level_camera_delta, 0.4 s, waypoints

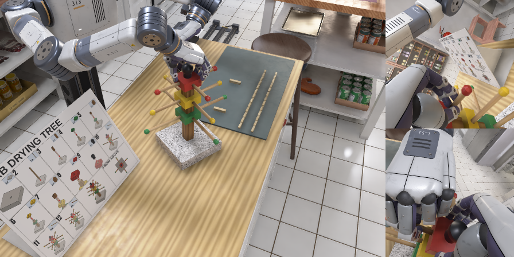R -14 584 814, -5 99 12, 90 0 43, 54, tips 13 11 124, 21 79 125, 3 82 125, -13 85 121, -27 76 109. L -46 594 862, 0 89 -46, 82 26 50, 3, tips 16 -38 124, 25 -56 126, 7 -56 125, -10 -42 56, -22 -42 51. Base. Camera 882, 0 70 71, 100 -1 0

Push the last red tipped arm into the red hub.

R500500502500500500486t504535492i499480496m501488497r500495500l500500500 L507500489500500500497t501478490i497512495m499510495r500501500l501501500 B500500500
